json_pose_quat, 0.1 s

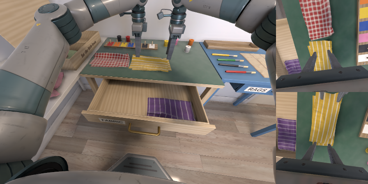R 719 -106 875, -1 0 -100, 100 0 -1, 49. L 722 80 875, -1 -1 -100, 100 0 -1, 48. Base. Camera 133 9 1192, 64 8 -76, 12 -99 0
{"right": {"position": [0.719, -0.106, 0.875], "rotation": [0.003, -0.708, -0.707, 0.004], "gripper": 0.049}, "left": {"position": [0.722, 0.080, 0.875], "rotation": [0.003, -0.707, -0.707, 0.006], "gripper": 0.048}, "base": [0.000, 0.000, 0.000]}

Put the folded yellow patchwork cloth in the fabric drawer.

{"right": {"position": [0.760, -0.091, 0.865], "rotation": [-0.001, -0.708, -0.707, 0.002]}, "left": {"position": [0.764, 0.094, 0.865], "rotation": [-0.001, -0.707, -0.707, 0.001]}}
